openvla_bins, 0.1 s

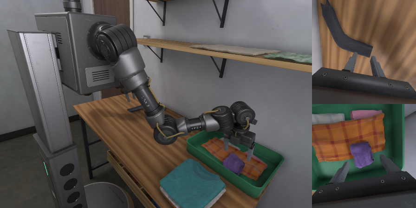R 365 218 742, 13 89 44, 66 26 -70, 90. L -182 -37 1219, 14 82 55, -74 46 -50, 40. Base. Camera 585, 5 -91 -41

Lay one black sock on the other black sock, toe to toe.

127 128 128 128 128 128 209 128 128 128 128 128 128 93 128 128 128
